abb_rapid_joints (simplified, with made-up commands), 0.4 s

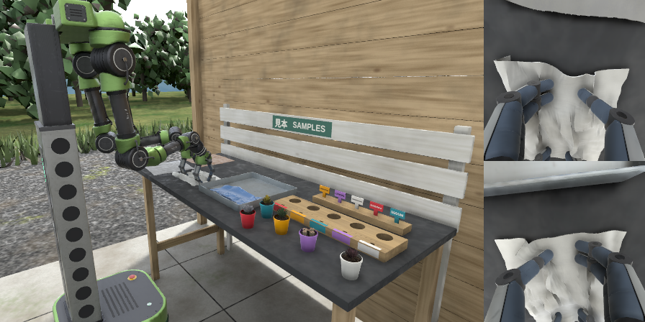R joints -20 0 99 -14 -62 -158, 511 -89 817, 0 0 -100, -100 -1 0, 32, tips 0 -26 146, 12 24 146, -12 23 147. L joints -22 1 99 -15 -62 -156, 511 76 818, 0 0 -100, 100 0 0, 36, tips 0 29 146, 12 -24 147, -12 -24 147. Torso joints 654. Base. Camera -247 -1469 1320, 57 78 -25, 81 -59 -1
T_ROB_R: MoveAbsJ [-20.0,0.1,99.5,-14.0,-61.9,-157.9], v10, fine, tool0;
T_ROB_R: g_MoveTo 32.0;
T_ROB_R: Set_thumb [0.0,-25.6,145.6];
T_ROB_R: Set_index [11.5,24.3,146.3];
T_ROB_R: Set_middle [-11.5,22.8,146.6];
T_ROB_L: MoveAbsJ [-21.8,0.8,98.7,-15.4,-62.4,-155.6], v10, fine, tool0;
T_ROB_L: g_MoveTo 36.1;
T_ROB_L: Set_thumb [0.0,29.1,146.4];
T_ROB_L: Set_index [11.5,-24.3,146.6];
T_ROB_L: Set_middle [-11.5,-23.9,146.9];
Set_torso [654.2];
Set_base [0.0,0.0,0.0];

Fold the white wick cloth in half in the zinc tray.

T_ROB_R: MoveAbsJ [-20.0,0.1,99.4,-14.0,-61.8,-157.9], v10, fine, tool0;
T_ROB_R: g_MoveTo 70.4;
T_ROB_R: Set_thumb [0.0,-46.3,145.0];
T_ROB_R: Set_index [11.5,45.6,145.9];
T_ROB_R: Set_middle [-11.5,43.9,146.1];
T_ROB_L: MoveAbsJ [-21.8,0.6,98.8,-15.4,-62.4,-155.6], v10, fine, tool0;
T_ROB_L: g_MoveTo 67.0;
T_ROB_L: Set_thumb [0.0,41.8,145.3];
T_ROB_L: Set_index [11.5,-44.9,146.7];
T_ROB_L: Set_middle [-11.5,-45.2,145.8];
Set_base [-0.1,-0.2,0.0];
